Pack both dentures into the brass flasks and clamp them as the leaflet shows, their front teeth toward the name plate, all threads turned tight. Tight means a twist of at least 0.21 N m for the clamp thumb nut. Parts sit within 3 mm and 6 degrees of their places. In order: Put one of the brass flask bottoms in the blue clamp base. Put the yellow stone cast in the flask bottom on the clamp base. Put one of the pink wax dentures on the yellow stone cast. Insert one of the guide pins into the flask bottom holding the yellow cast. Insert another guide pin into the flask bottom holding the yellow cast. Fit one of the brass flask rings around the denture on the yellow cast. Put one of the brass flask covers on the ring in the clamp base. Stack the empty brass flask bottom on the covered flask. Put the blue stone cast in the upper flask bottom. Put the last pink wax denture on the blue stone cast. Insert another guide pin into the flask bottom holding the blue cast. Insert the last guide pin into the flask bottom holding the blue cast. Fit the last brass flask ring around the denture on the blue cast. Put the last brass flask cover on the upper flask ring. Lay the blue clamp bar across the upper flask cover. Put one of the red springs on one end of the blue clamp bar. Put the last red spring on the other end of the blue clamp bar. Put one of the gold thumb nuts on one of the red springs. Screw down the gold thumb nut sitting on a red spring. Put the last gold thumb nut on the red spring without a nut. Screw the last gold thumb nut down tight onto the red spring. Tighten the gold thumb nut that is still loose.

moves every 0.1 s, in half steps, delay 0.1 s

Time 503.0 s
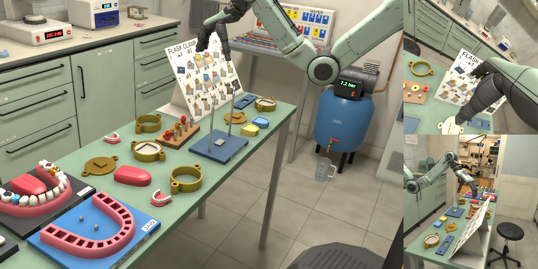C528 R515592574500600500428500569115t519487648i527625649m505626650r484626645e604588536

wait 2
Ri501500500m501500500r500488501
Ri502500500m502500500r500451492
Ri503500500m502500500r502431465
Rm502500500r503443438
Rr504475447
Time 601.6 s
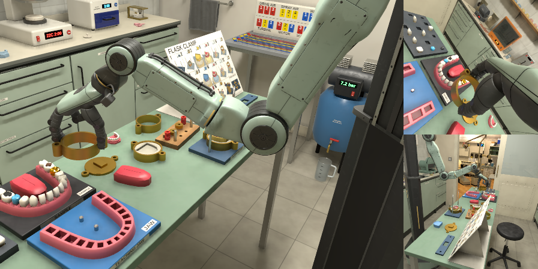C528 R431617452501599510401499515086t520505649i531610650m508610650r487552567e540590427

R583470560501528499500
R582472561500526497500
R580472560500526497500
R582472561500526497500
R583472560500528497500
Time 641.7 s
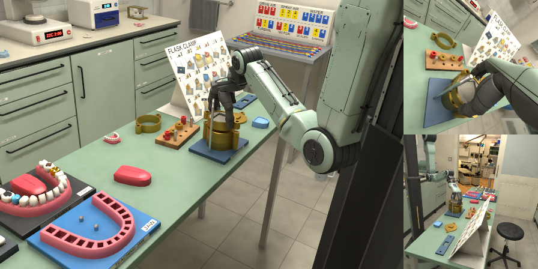C528 R524630520510599504462500592086t520505649i531610650m508610650r486552567e573596418

R500500500
R501502499
R500508500
R500508500
R500502500t500535496
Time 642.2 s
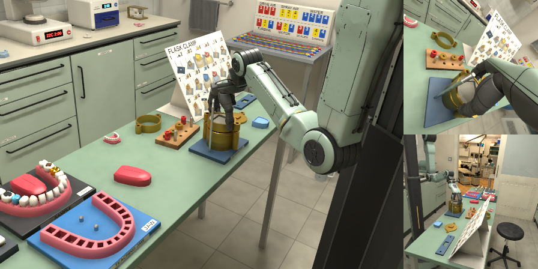C528 R524632520510599504462500592086t520505649i531610650m508610650r486552567e574596418

R500500500
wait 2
R500500500t500527498i499487500m500487499
Rt500509500i500496500m500495500
Rt501500500i500501500m500501500
Rt500499500
Ri500501500m500501500
R501496499i500501500m500501500
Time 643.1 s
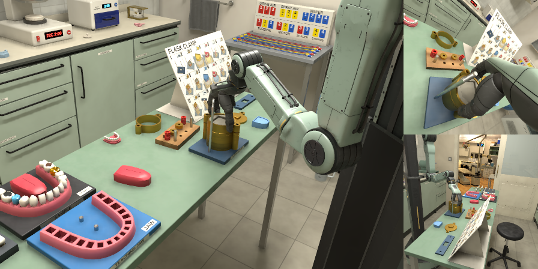C528 R524632520510599504462500592091t520502648i531612650m508611650r486552567e574596418

R501484499t500498500i500503500m500503500
R500472500t500492500i500507500m500507500r500499503
R500468500t500490500i499507500m500509500r500499506
R500472500m500506500r500499506
R499482501i500502500m500501500r500499507
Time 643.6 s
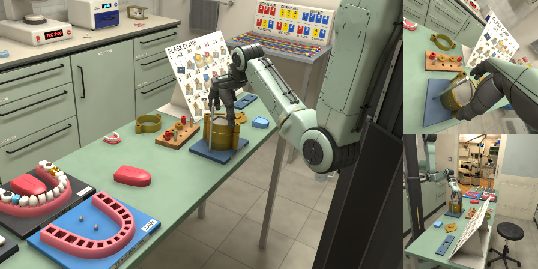C528 R524627520510599504462500592108t520493648i531620650m508620650r487550572e573596419

Ri500499500r500499506
Rr500499505
hold
R501496499t499503500i500498500m500498500r500499501
R501482499t499506500i500495500m500495500
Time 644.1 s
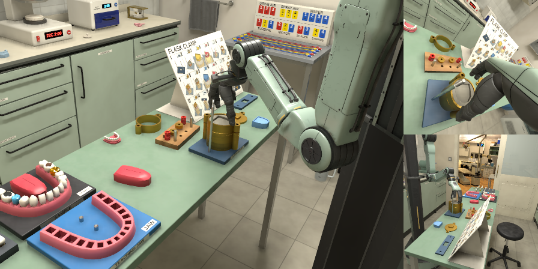C528 R524625520510599504462500592109t520492648i531619650m508620650r487549579e573596420

R501462501t500509500i500492500m500492500
R505438506500498500500t500510500i500491500m500490500
R511420512499496499500t500510500i500490500m500489500
R525416528499490499500t500505500i500495500m500495500
R543430545500482500500t500505500i500495500m500495500
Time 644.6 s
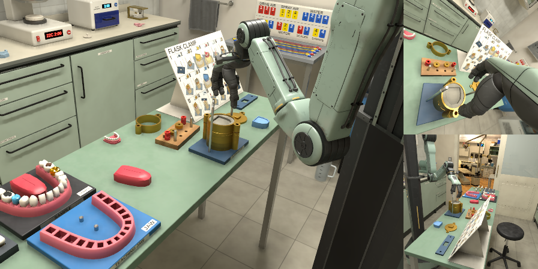C528 R526610522510599505459500591081t520506649i531606650m508606650r487548580e570596425

R557466561500476500500i500498500m500498500
R567502572499472499500t500513500i500493500m500493499r500500498
R568530570500474497500t500501500i500498500m500498500r500500501
R564548566501476499500t500507500i500496500m500496500r500500499
R560558561501476499500t500496500i500502500m500501501r500500501
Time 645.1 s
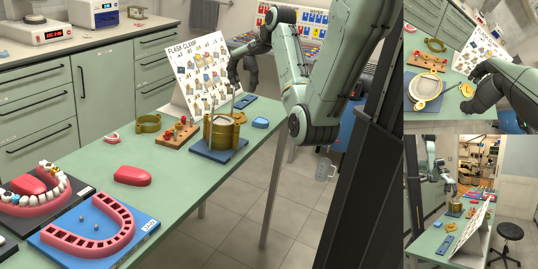C528 R542607539510599507439501579068t519514649i531600650m508601649r487548579e570594440

R559560563503476500500
R559562563503476500500m500502500
R557564561503476497500t500498500
R555566558503476497500
R551570554503478500500
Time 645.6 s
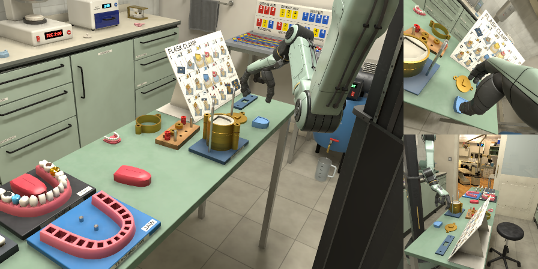C528 R557623555508599509423500564071t519511649i531602650m508602650r487548580e575590452

R540576542503484500500
R528578528501490499500
R515564514501494499500
R504544504
R500522500
